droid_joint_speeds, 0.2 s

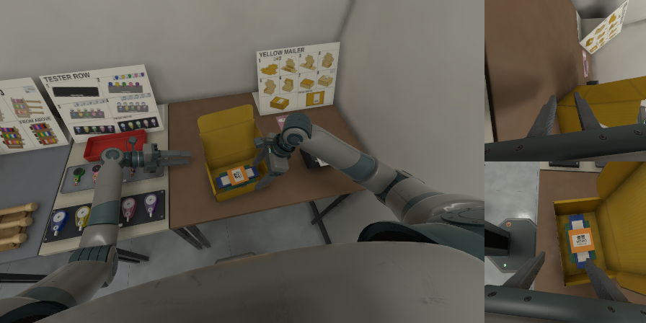R joints 25 38 -42 127 56 -94 -21, 443 -140 126, 6 34 -94, 99 -15 1, 90. L joints 19 17 -7 78 82 -82 9, 606 121 75, 12 -90 -42, 6 -42 91, 40. Torso joints 903. Base. Head -12 58. Camera 122 -14 763, 52 -11 -85, -21 -98 0

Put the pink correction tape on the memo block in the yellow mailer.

[-0.31, 0.43, 0.39, 0.00, 0.05, 0.31, 0.27, 0.30, 0.00, 0.00, 0.00, 0.00, 0.00, 0.00, 0.00, 0.69, 0.000, 0.000, 0.000, 0.00, 0.00, 0.00]
